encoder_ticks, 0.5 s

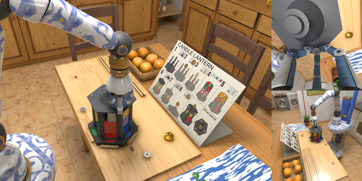R joints -17 19 -41 111 19 56 44, 452 -114 203, 3 4 -100, 22 -98 -4, 19, tips 0 -18 146, 16 7 146, -14 9 145. Torso joints 500. Base. Camera -13 -537 763, 63 48 -61, 62 -78 3
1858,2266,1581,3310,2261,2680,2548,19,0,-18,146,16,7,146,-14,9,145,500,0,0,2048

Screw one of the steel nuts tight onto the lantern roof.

1801,2283,1505,3307,2298,2694,2922,24,0,-21,146,18,10,146,-17,11,145,500,0,0,2048
